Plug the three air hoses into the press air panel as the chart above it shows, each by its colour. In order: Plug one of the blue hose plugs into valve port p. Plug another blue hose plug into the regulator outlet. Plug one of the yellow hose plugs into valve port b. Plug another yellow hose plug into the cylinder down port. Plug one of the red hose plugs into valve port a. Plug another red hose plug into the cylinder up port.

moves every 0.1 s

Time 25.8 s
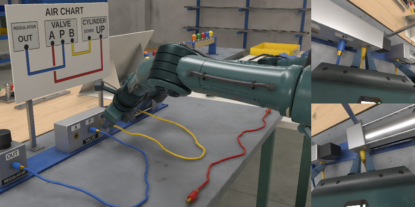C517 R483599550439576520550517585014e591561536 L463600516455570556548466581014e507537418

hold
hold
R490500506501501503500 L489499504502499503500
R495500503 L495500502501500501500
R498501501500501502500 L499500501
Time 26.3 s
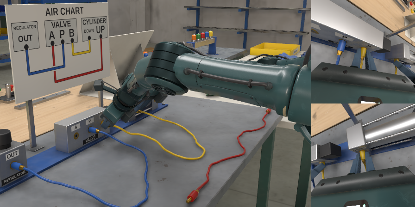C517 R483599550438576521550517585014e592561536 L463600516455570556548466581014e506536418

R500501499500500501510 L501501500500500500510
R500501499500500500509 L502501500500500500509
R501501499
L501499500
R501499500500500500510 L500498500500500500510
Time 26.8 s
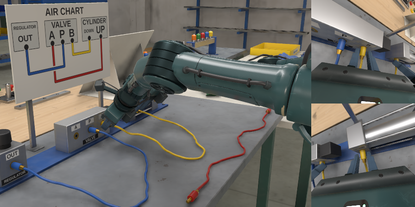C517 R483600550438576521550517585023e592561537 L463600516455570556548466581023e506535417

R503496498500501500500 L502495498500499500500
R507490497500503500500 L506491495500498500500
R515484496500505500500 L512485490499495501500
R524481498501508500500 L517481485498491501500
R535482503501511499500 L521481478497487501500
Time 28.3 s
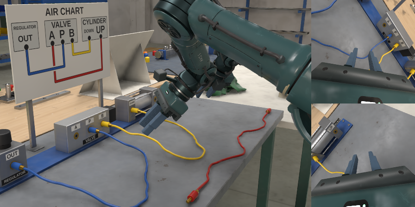C517 R545589563472577558594509534033e632554548 L493589475433574498477482596033e512509414

R553501515501518497500 L524502464495481498500
R553501515500518498500 L525501464496480498500
R553501515500517498500 L525501464496480497500
R553500515500517497500 L524501464496480497500
R553500514500518497500 L524502464496480497500e499497497
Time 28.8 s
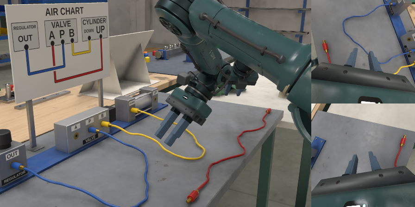C517 R572589571494577564600505504033e649549546 L505589456441575470445490583033e512508414

R553501514500518498500 L524502464497481497500
R553501515500517498500 L524501465497481496500
R551502514500516497500 L523502466497481496500
R549504514500516497500 L522505467497482496500
R543508512500514498500 L519509471498484497500
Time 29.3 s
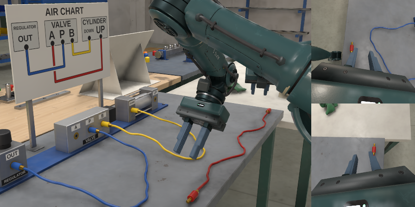C517 R599591578516577562597501474033e664540541 L517591438459576450420497560033e510507410

R535512510500511499500 L516512476499487497500
R526512507499509499500 L512513482499490498500
R517510505499506499500 L508511489499494499500
R509506503500503499500 L504506494499497499500
R504503501 L501503498
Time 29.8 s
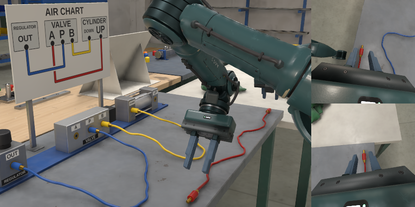C517 R609596581524577559593499463033e669537538 L522596431468577444413500549033e507511408

hold
hold
L500500500
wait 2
R499506501500502500500 L499506498
R499513503500504501500 L498512496500499500500
R499521504500507501500 L498520495
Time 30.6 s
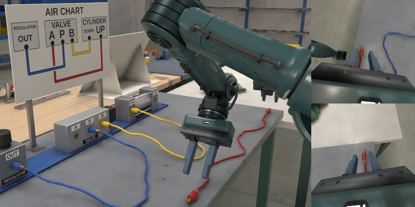C517 R609599581526577559591500459033e668538539 L521599430469577444413501549033e506512409

R499526504500508500500 L497525495501499500500e498512504
R500527503500506500500 L498526495
R500522502500503500500 L498522498
R500515500 L500516499
R500509500 L500509500500500501500
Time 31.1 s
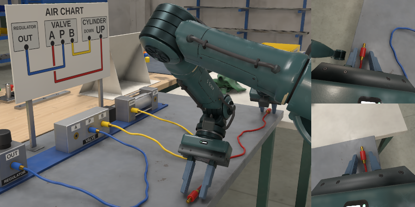C517 R609610582531577556588500452033e663543541 L521610428469577444412500548033e505519411

L500504500
R500502500500500500467 L500502500500500500467
hold
hold
hold
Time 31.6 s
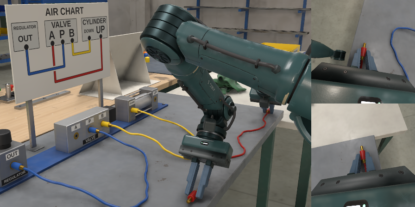C517 R609610582531576556588500452014e663543542 L521610428469576443412500548015e506519411

hold
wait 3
R499497501500498501500 L498497501500501500500
R496492502500496501500 L496492502500503500500
R489483505500493500500 L490483506500507500500
R482477507500489500500 L483478510500511500500
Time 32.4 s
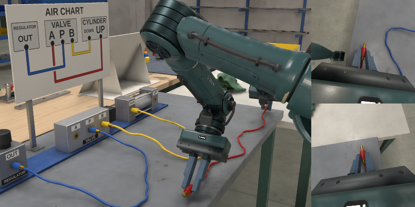C517 R606606584526577559591500459014e663542541 L518606430465577446416500554014e506517410

R472476511500485500500 L474476517500515500500
R465477514500483500500 L467478521500518500500
R461480515500482500500 L464479523500519500500
R460482515501482500500 L463481523500519500500
R457484514501481500500 L462484525500520501500e501489493
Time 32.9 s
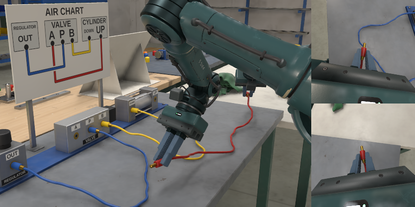C517 R587595591507577564599500489014e658545543 L501595441450577460437500578014e506510406

R456488513500481500500 L461489526500520501500e501493496
R455492513500481500500 L461493528500520500500e499497496
R454495512500481501500 L461495528501520500500
R453495511500481501500 L461495528501520500500
R454495510501481500500e475505505 L463496527500520500500
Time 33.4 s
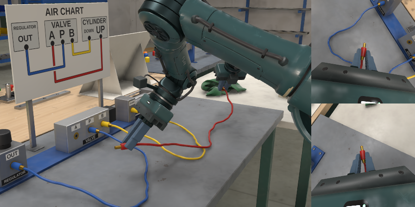C517 R564591597485577562597501523014e647550547 L481591455439577480468500595014e505509403

R453496505501481500500 L465497527500520500500
R453498500500481500500 L468498527500520500500
R454499493500481500500 L472498527501520500500e493512495
R455499488500482501500 L476499527501519500500e491517494
R455500484500482501500 L478500526500519500500e493514496
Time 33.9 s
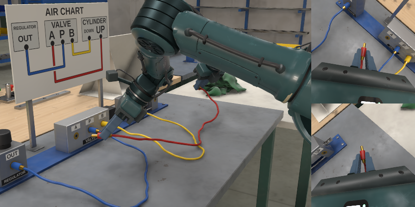C517 R539590595465576554585501553014e633553548 L466591470436577502503500600014e502514401

R455499484500481500500 L479500527500520501500
R456500481500481500500 L481499527501520501500
R459501479500482500500 L485501524501519500500
R464503477500483500500 L489504521500518500500
R470508476500484500500 L493509517500516500500
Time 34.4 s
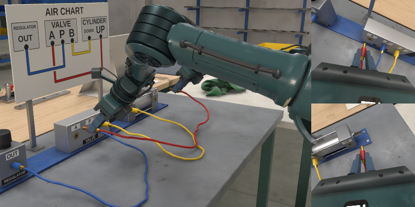C517 R518591584450577540563500578014e620555547 L457592482440577523536500593014e500519401

R478516479500487500500 L497516513500514500500
R484522484500490501500 L499522509500511500500
R490521490500493501500 L499523506500507500500
R493517493500495500500 L500518505500505500500
R497510496 L500510503
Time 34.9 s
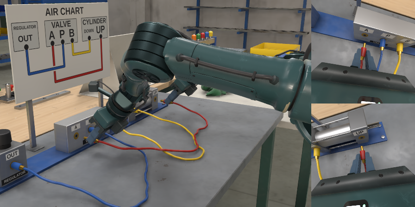C517 R511600578444576532551500586014e616559546 L457602486445577532550500586014e499526402

R499505498500499500500
L500501500
hold
hold
hold
R498497504 L496496500
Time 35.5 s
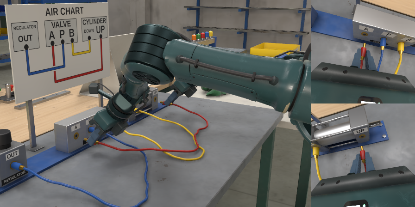C517 R511601578444576532550500586014e616559546 L457602486445577532550500586014e499527402

R495495508 L492493500500501500500
R493494510499500499500 L490493500
R493496508 L491495501
R494498506 L493498503
R494500505 L494500504
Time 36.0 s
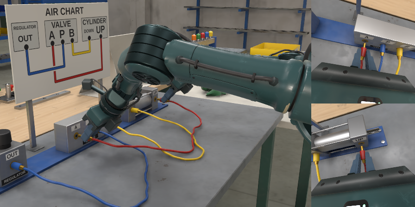C517 R508599582445577532550501586014e612558545 L452600487445577533551500586014e499527402

R494501505 L494502503
R494502504 L493502503
R492502504 L492501504
R492500505501500501500 L491500505
R493500504 L493500504501500501500
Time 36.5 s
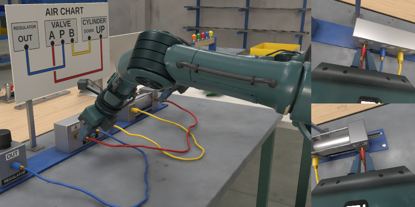C517 R505599583444577532550501587014e608558544 L449600489445577533551500586014e500529404

L494500502501500501500
hold
hold
R493500504 L492499503501500502500
R489499506501500502500 L487499505
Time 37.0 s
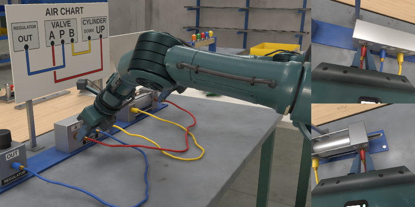C517 R504599584445577532550500586014e606558543 L449600489445577533551500586014e500530405

R486499507 L484498507501500502500
R483499508502500503500 L482498508502499503500
R482499509 L481498508
R483499508502500504500 L482498507503500504500
L482498507
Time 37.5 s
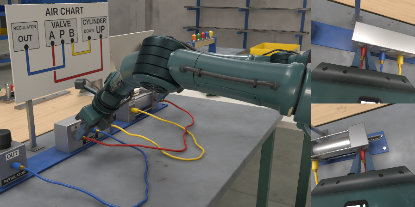C517 R503599585445577532550500586014e603558542 L447600490445577533551500586014e501532407

hold
hold
R489499505502500504500 L489499505501500503500
R495500502501500503500 L495499502501500501500
R499500501500500502500 L499500500
R501500499500500501510 L501500499500500500510
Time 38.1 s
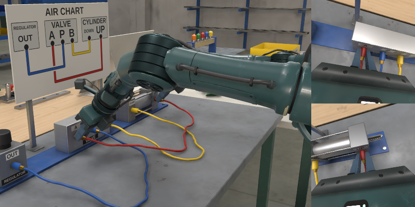C517 R503599585445577532550500586014e605558543 L447600490445577533551499586014e500531405

R501500499500500500509 L501500499500500500509
L501500499
L501500499500500500500
R500500500
hold
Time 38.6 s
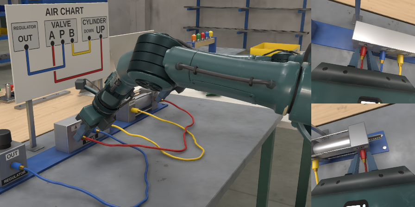C517 R503599584445577532550500586023e605558543 L448600490445577533551500586023e500530405

R501500500500500500510 L501499500500500500510
R503496498 L503496498
R507490496 L506491496
R513481493 L513482492
R519474490 L519474489e500472484
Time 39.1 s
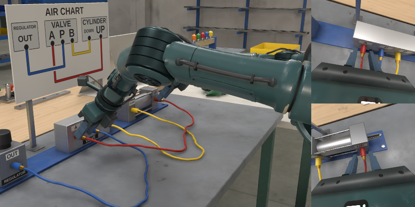C517 R506596583445577532550500586033e609557545 L451597488445577533551500586033e499526402

R525468485 L526468485
R530466482 L530467482
R532465481 L532467481
R531468482 L531469482
R524476486500500500500 L525476486
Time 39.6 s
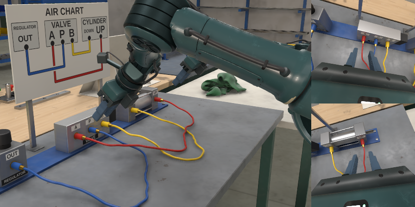C517 R521579574445577532550500586033e625551549 L465580479445577533551500586033e500510391

R516484491 L517484491
R507492496 L508493496
hold
L500500500
hold
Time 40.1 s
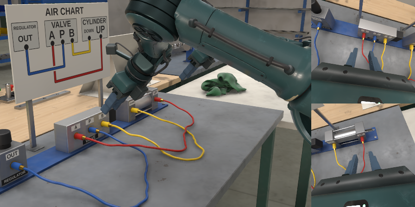C517 R526574572445577532550500586033e629549549 L470575477445577533551499586033e501507388

hold
hold
hold
hold
hold
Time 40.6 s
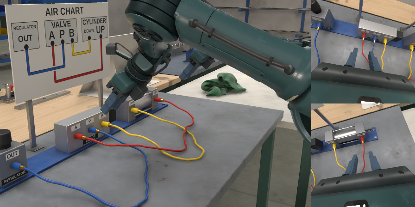C517 R526574572445577532550500586033e629549549 L470575477445577533551499586033e501507388

done
